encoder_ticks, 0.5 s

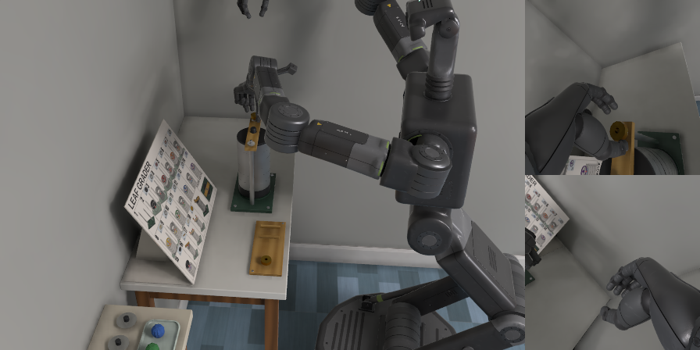R joints -41 140 51 43 136 -78 -30, 584 -404 484, 0 0 -100, 89 45 0, 27, tips 15 26 124, 21 68 126, 4 68 125, -12 68 121, -28 70 109. L joints 103 -2 -93 67 87 -56 21, 532 -175 253, 0 0 -100, -62 79 0, 52, tips 15 -12 125, 24 -79 125, 6 -79 125, -10 -40 66, -22 -39 60. Torso joints 271. Base. Camera 128 1311 1132, 20 -78 -59, -97 -24 0
1582,3636,2630,2535,3594,1160,1708,27,15,26,124,21,68,126,4,68,125,-12,68,121,-28,70,109,3215,2030,995,2815,3041,1415,2284,52,15,-12,125,24,-79,125,6,-79,125,-10,-40,66,-22,-39,60,271,0,0,2048

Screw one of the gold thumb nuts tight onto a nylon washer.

1584,3639,2631,2527,3595,1154,1705,28,15,26,124,21,69,126,4,68,125,-12,68,121,-27,71,109,3258,2010,962,2899,2868,1284,2748,30,15,-22,124,23,-70,125,6,-70,124,-10,-40,65,-21,-39,60,268,0,0,2048
